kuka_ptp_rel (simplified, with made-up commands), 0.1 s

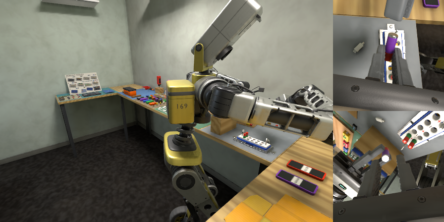R joints 78 29 -78 94 -64 67 -117, 403 37 176, -28 66 -70, -18 -75 -64, 26. L joints 92 62 -103 127 -88 38 -7, 382 90 143, 20 -65 -73, -94 -34 5, 12. Torso joints 394. Base. Camera -160 -718 498, 4 94 -33, 100 -6 -4

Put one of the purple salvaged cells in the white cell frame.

R: PTP_REL {A1 -0.01, A2 0.01, A3 0.01, A4 -0.03, A5 0.01, A6 0.02, A7 -0.05}
L: PTP_REL {A1 -0.09, A2 -0.11, A3 -0.03, A4 0.10, A5 -0.35, A6 -0.30, A7 0.27}
L: GRIP(0.0)
